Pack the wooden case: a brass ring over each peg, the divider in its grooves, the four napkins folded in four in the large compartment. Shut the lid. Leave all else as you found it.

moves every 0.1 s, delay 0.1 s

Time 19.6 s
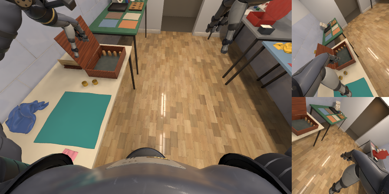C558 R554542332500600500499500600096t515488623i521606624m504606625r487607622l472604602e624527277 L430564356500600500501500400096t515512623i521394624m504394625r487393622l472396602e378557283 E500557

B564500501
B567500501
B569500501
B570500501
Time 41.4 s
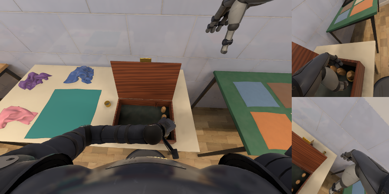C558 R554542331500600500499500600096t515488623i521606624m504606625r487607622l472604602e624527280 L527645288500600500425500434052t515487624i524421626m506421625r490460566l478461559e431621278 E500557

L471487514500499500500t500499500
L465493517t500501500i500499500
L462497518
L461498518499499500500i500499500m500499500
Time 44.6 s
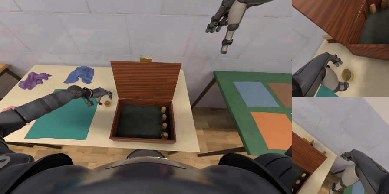C558 R554542331500600500499500600096t515488623i521606624m504606625r487607622l472604602e624527280 L427661345500600500430500428060t515491625i524415626m506416625r490460566l478461559e373582265 E500557

hold
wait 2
L500504500
L500509500t500495500i500502500m500503500r500500499
L500514500t500498500m500502500r499500500
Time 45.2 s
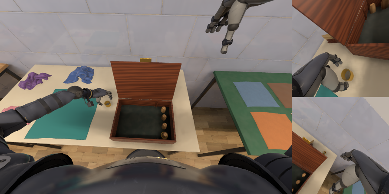C558 R554542331500600500499500600096t515488623i521606624m504606625r487607622l472604602e624527280 L427662345500600500430500428060t515490625i524415626m506415625r490460566l478461559e374583265 E500557

L501517500t500496500i500502500m500502500
L500516499t500501500i500502500
L500511499t500495500i500502500m500503500
L500505500t500501500i500501500m500501500r501500500
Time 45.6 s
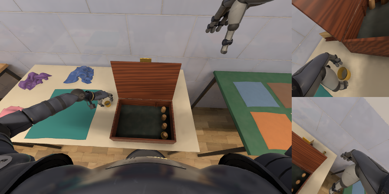C558 R554542331500600500499500600096t515488623i521606624m504606625r487607622l472604602e624527280 L427669345500600500430500428055t515487625i524418626m506418625r489460566l478461559e376586266 E500557

L500502500
hold
hold
Lt500496500i500504500m500504500
Li500505500m500505500
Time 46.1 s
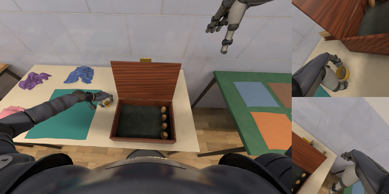C558 R554542331500600500499500600096t515488623i521606624m504606625r487607622l472604602e624527280 L427670345500600500430500428054t515488625i524418626m506419625r490460566l478461559e376586266 E500557

Lt500496500i500505500m500505500
Lt500496500i500506500m500505500
Lt500496500i500506500m500505500
Lt500496500i500506500m500505500
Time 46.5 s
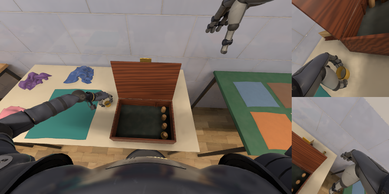C558 R554542331500600500499500600096t515488623i521606624m504606625r487607622l472604602e624527280 L427670345500600500430500428040t515482625i524427626m506426625r490460566l478461559e376586266 E500557

Lt500495500i500506500m500505500
Lt500497499i500502499m500501499
Lt501490498i499504499m500503499r500500498l501500499
Lt501484497i499507498m500506498r500500497l501500497
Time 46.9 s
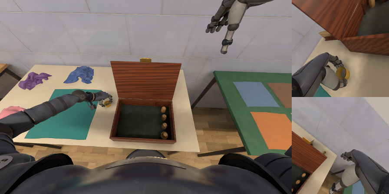C558 R554542331500600500499500600096t515488623i521606624m504606625r487607622l472604602e624527280 L427670345500600500430500428038t515481625i524429625m506428625r490460566l478461559e376586266 E500557

Lt501482496i499508498m500508498
Li499510498m500509497r500500497l501500497
Lt501483496r500500497
Ll500500498
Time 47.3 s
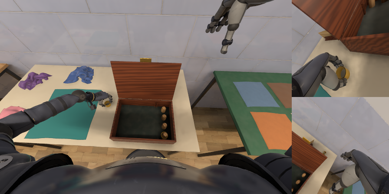C558 R554542331500600500499500600096t515488623i521606624m504606625r487607622l472604602e624527280 L427670345500600500430500428035t515479624i524430625m506428625r491460562l479461556e376586266 E500557

Lm500509498r499500497l500500498
L500498499
L500492498r500499497l500499498
L499485497
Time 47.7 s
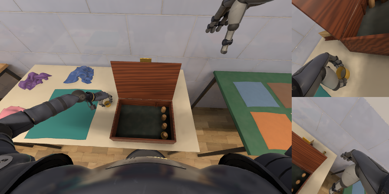C558 R554542331500600500499500600096t515488623i521606624m504606625r487607622l472604602e624527280 L427669344500600500430500428035t515479624i524430625m506429625r490460559l479461554e376586266 E500557

L500473495
L500463493r499499499l500499499
L500459492
L501461489
